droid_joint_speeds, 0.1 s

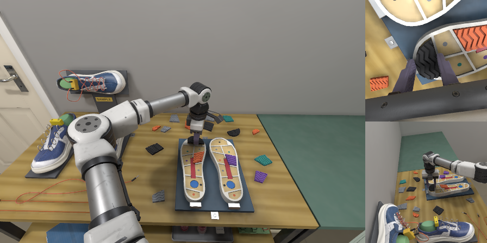R joints -13 98 92 92 82 87 47, 699 -302 862, 0 -1 -100, -81 58 0, 39. Torso joints 564. Base. Camera 249 -35 1367, 72 -32 -62, -40 -91 0

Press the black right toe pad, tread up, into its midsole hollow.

[0.00, -0.02, 0.02, 0.00, 0.02, -0.02, 0.00, 0.73, 0.000, 0.000, 0.000, 0.00]
